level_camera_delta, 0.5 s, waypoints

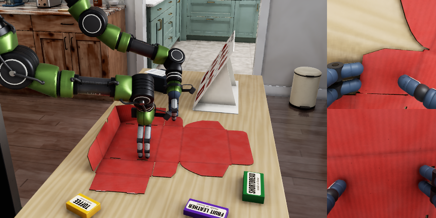R -57 582 1009, 0 100 -1, -9 -1 -100, 101, tips 0 -58 145, 12 60 146, -12 59 146. L 42 591 1230, 0 99 -16, -1 -16 -99, 43, tips 0 29 130, 12 -30 132, -12 -33 133. Base. Camera 600, 0 41 91, 100 0 0

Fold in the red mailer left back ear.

R498514499499500501496t500502501i500496501m500497500 L499464486474500503484t500500499i500506497m500512495 B500500500
